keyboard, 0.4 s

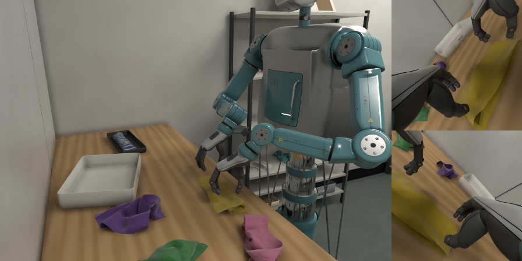R 53 465 1077, 0 100 0, -96 0 -28, 48, tips 14 16 124, 21 78 125, 4 78 126. L 97 467 887, 0 100 0, 99 0 -11, 46, tips 15 -16 124, 21 -77 126, 4 -77 125. Base. Camera 532, -1 29 96, 100 2 0

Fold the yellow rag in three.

L> a12 f3 s2 e15 x4 thumb 0 -3 0 index 0 1 0 middle 0 2 0
